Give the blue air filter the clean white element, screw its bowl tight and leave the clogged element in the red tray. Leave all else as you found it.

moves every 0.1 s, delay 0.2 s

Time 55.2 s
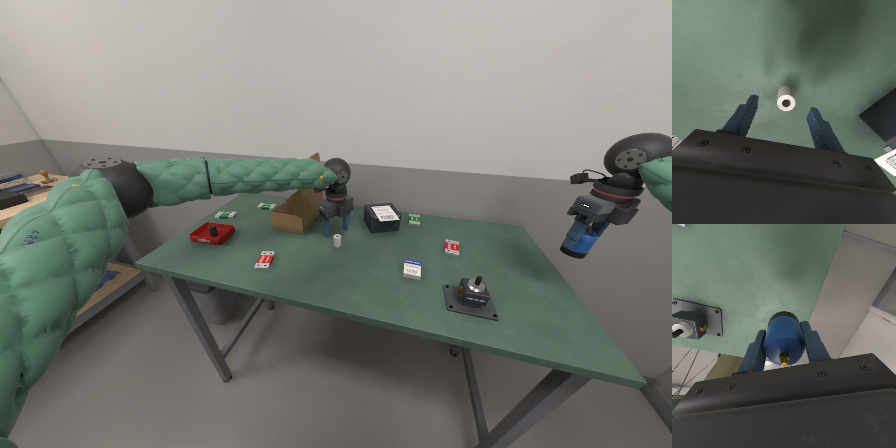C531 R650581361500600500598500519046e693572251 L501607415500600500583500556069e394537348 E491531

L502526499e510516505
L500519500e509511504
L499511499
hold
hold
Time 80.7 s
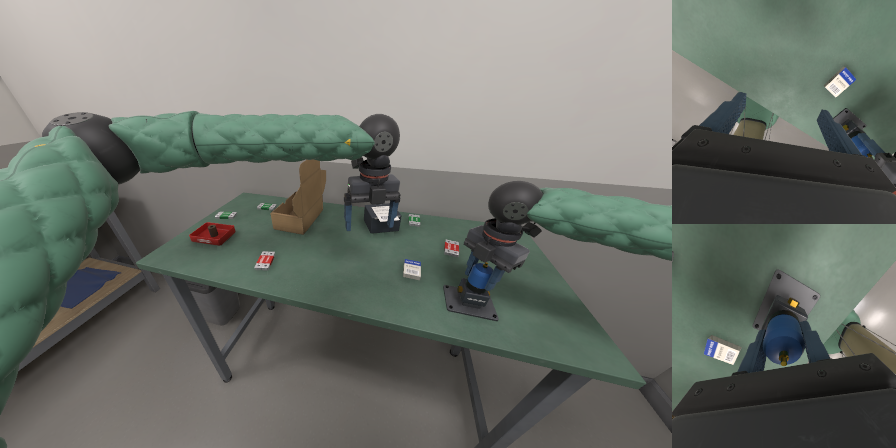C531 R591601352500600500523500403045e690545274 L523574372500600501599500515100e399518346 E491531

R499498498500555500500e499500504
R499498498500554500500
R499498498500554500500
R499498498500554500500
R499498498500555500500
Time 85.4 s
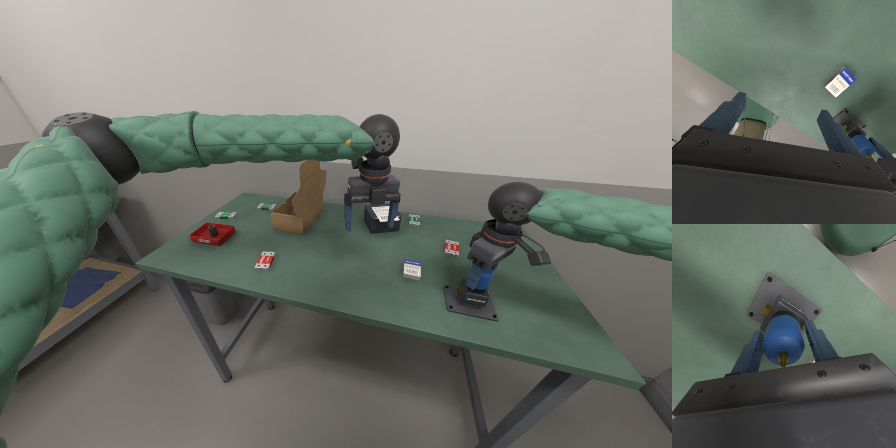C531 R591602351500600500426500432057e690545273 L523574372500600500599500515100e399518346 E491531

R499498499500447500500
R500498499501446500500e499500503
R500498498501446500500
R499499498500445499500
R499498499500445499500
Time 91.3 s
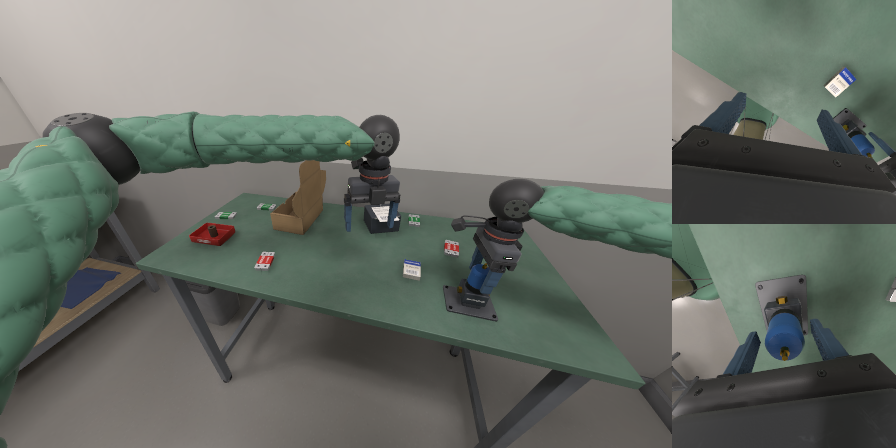C531 R591598351500600500517500598079e690545273 L523574372500600500599500515100e399518346 E491531

R510452497500488499500
R522457496500487500508
R535469494500487500500
R543481493500488500504
R540489494500490500500
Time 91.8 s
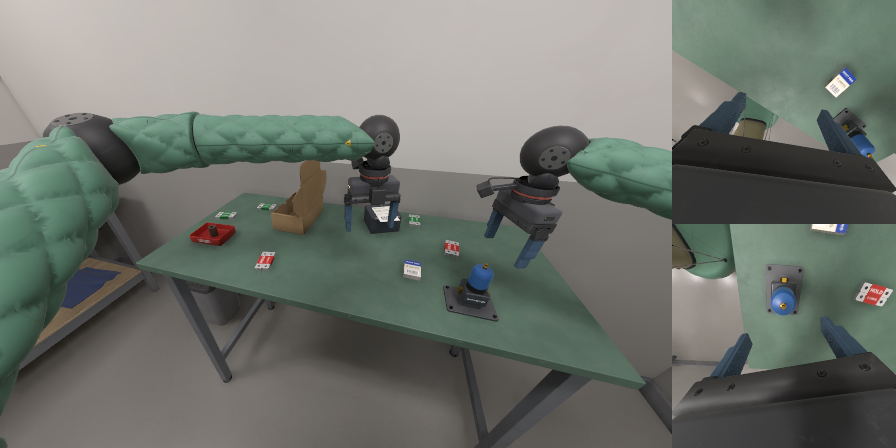C531 R600574350500600500493500600096e692549268 L523574372500600501599500515100e399518346 E491531

R530493495499493499500
R516496496499496499500
R504498498
hold
hold
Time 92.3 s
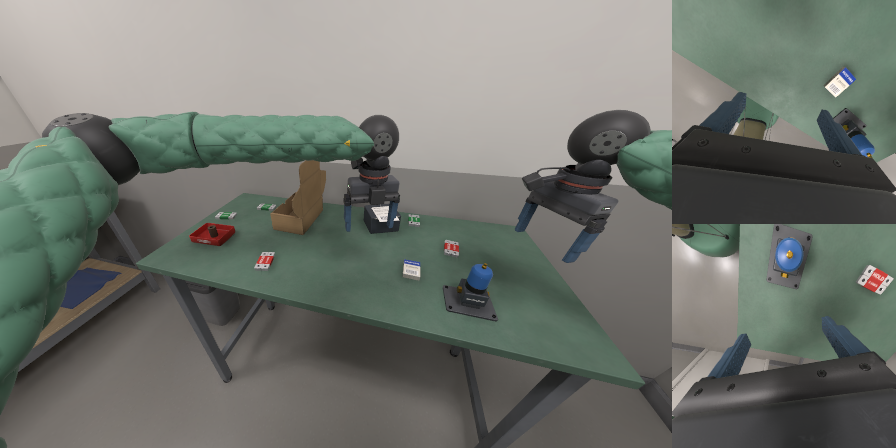C531 R614570348499600500481500598100e692563262 L522574372500600500599500515100e398519346 E491531

hold
hold
hold
hold
hold
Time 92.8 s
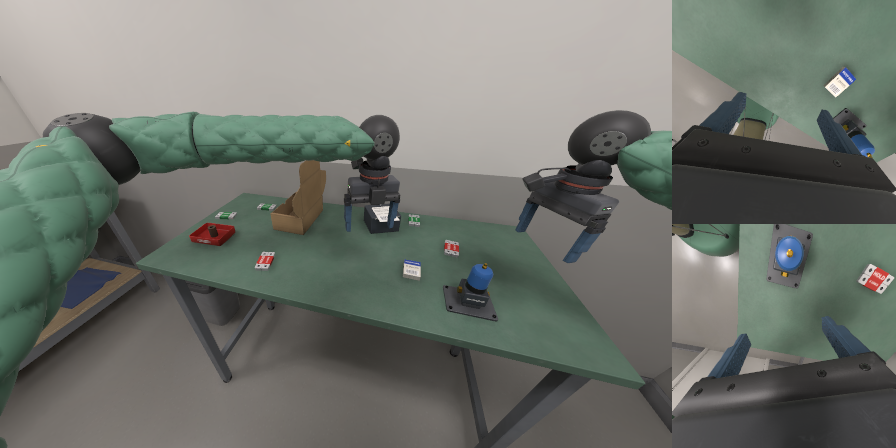C531 R614571348500600500482500598100e692563262 L523574372500600501599500515100e398519346 E491531

hold
hold
hold
hold
hold
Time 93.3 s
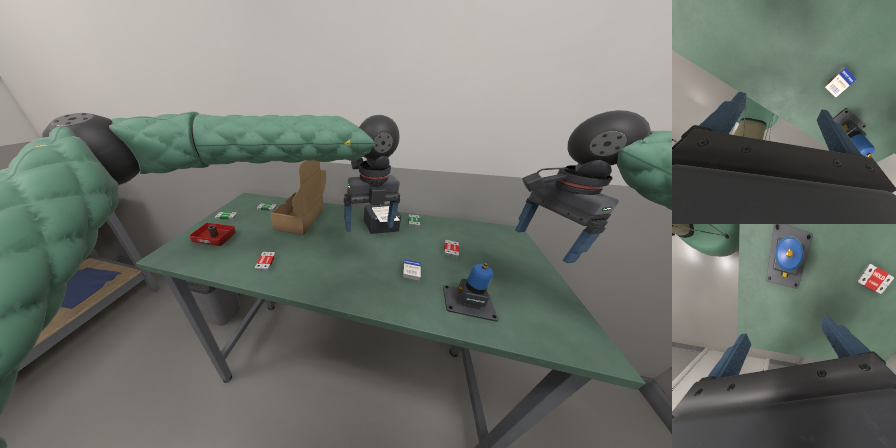C531 R614571348500600500482500598100e692563262 L523574372500600501599500515100e399519346 E491531

hold
hold
hold
hold
hold
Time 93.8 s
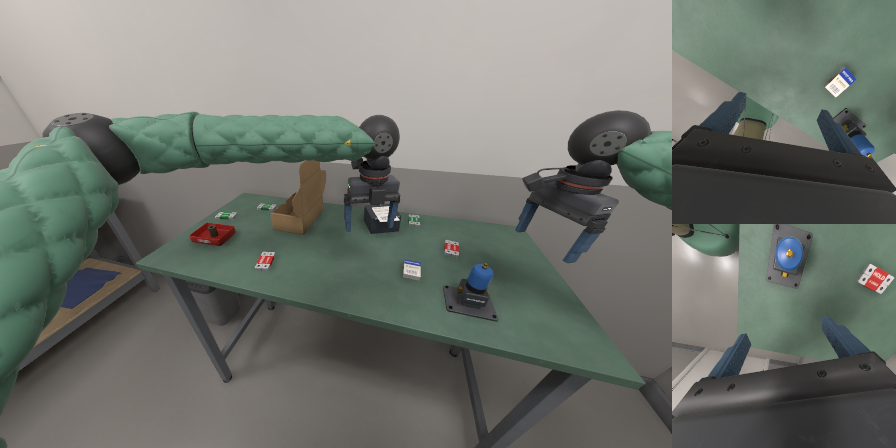C531 R614571348500600500482500598100e692563262 L523574372500600501599500515100e399519346 E491531

done
